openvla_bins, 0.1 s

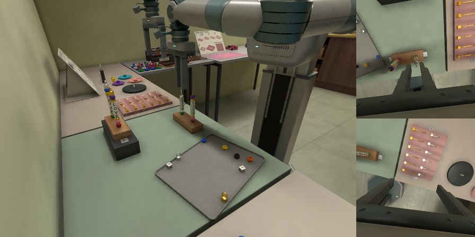R -112 -328 923, 4 88 47, -62 -35 70, 128. L 14 -136 741, 4 88 48, -50 -39 77, 26. Base. Camera 400, -4 -88 -47

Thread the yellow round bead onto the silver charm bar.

128 128 128 128 128 128 255 136 130 115 128 128 128 51 128 128 128
